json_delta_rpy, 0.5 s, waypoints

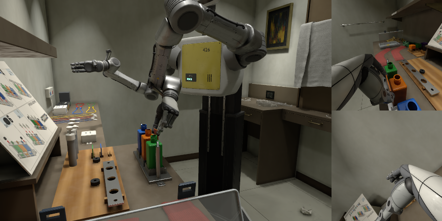R 411 -562 375, 76 65 -3, 65 -76 -9, 104, tips 9 -10 133, 25 112 135, 7 113 135, -11 113 131. L 473 37 130, 50 -13 -86, -46 -88 -14, 30, tips 13 -18 134, 16 -80 135, 7 -48 68, -11 -47 60. Base. Camera 1033 573 361, -74 -65 -20, -66 75 -1

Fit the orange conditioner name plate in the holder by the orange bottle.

{"right": {"position": {"x": -0.4, "y": 0.9, "z": 0.6}, "rotation": {"roll": -0.1, "pitch": -0.1, "yaw": 0.0}}, "left": {"position": {"x": -0.5, "y": 1.7, "z": -36.0}, "rotation": {"roll": 0.1, "pitch": 0.0, "yaw": -0.1}, "grip": 0.14, "thumb": {"thumb_x": 1.0, "thumb_y": -8.9, "thumb_z": -1.0}, "index": {"index_x": 0.8, "index_y": 8.3, "index_z": -1.1}, "middle": {"middle_x": 0.0, "middle_y": 0.0, "middle_z": -0.1}, "ring": {"ring_x": 0.0, "ring_y": -0.1, "ring_z": 0.0}}, "base": {"forward": -0.2, "left": 0.0, "turn_left": 0.0}}
